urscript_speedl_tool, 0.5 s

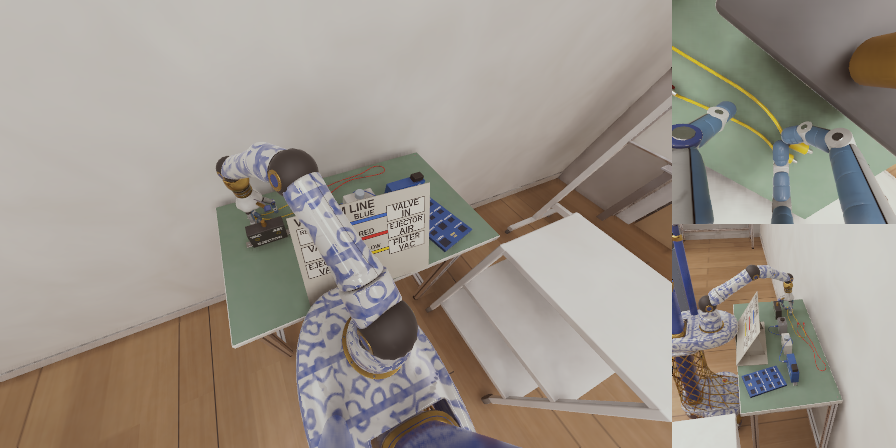R -296 687 531, 6 100 5, -87 8 -48, 41, tips 0 -67 147, 9 1 138, -9 1 138. Base. Head -22 54. Camera 718, 0 81 59, 100 0 0

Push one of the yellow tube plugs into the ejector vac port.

speedl(in_tool([0.000, -0.020, -0.036, -0.01, 0.03, 0.13]), a=5)
rq_move(214)
set_thumb([0.000, 0.001, 0.000])
set_index([0.000, 0.000, 0.000])
set_middle([0.000, 0.000, 0.000])
set_base([0.000, 0.000, 0.000])
set_head([0.00, 0.00])
